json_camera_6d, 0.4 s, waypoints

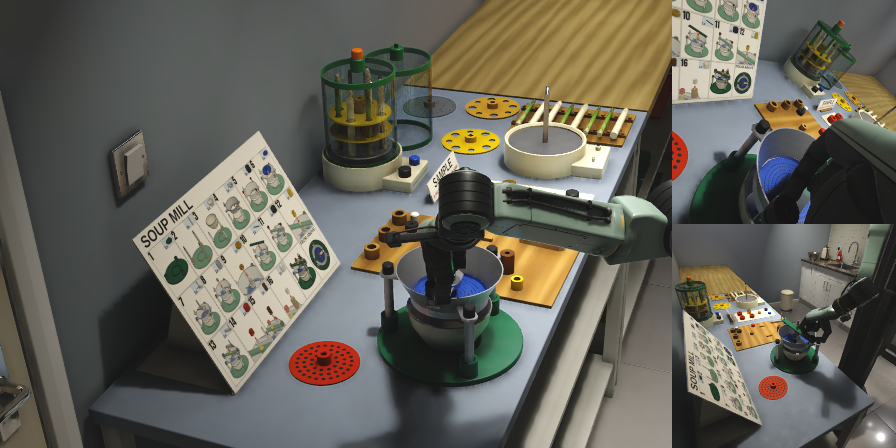R 157 104 1615, 6 85 52, -7 -52 85, 11, tips 23 35 129, 23 77 131, 8 54 76, -14 52 67. Base. Camera 1059, -6 -87 -49
{"arm": {"position": [0.157, 0.104, 1.615], "rotation": [-0.996, 0.085, -0.032, -0.072, -0.517, 0.853], "gripper": 0.011, "thumb": [0.023, 0.035, 0.129], "index": [0.023, 0.077, 0.131], "middle": [0.008, 0.054, 0.076], "ring": [-0.014, 0.052, 0.067]}, "base": [0.000, 0.000, 0.000]}

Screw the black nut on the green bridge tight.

{"arm": {"position": [0.156, 0.103, 1.617], "rotation": [-0.941, 0.212, -0.263, -0.334, -0.471, 0.816], "gripper": 0.014, "thumb": [0.023, 0.032, 0.128], "index": [0.023, 0.079, 0.130], "middle": [0.008, 0.054, 0.076], "ring": [-0.014, 0.052, 0.067]}, "base": [0.000, 0.000, 0.000]}
